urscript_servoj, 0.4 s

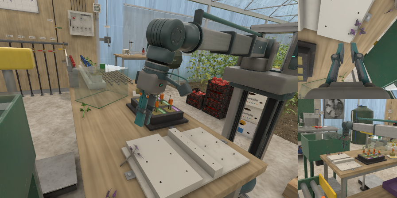R joints -14 91 198 198 -4 -80 -100, 922 206 969, 19 -3 -98, 89 43 16, 16. Torso joints 695. Camera 1099 543 1174, -46 -81 -35, -88 47 7
servoj([-0.2502, 1.5803, 0.198, 0.198, -0.0730, -1.4009, -1.7537])
rq_move(212)
set_torso([0.695])

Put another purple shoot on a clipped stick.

servoj([-0.2415, 1.5570, 0.252, 0.252, 0.0168, -1.6129, -2.5706])
